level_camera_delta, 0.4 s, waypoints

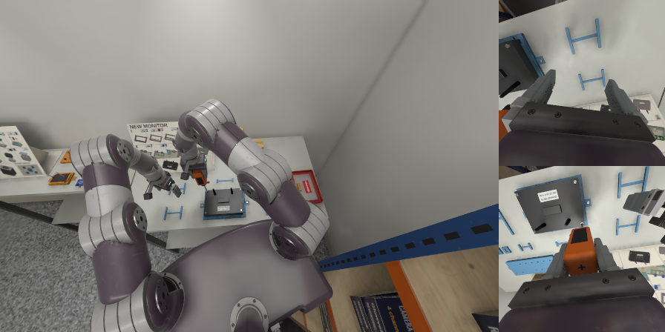R -226 705 415, 1 100 -1, -100 1 -9, 46. L -383 787 373, 0 100 0, -94 0 34, 94. Base. Camera 933, 0 84 55, 100 0 0

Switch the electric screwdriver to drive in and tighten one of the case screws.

R500505500501501500490 L500500500500500500500 B500500500
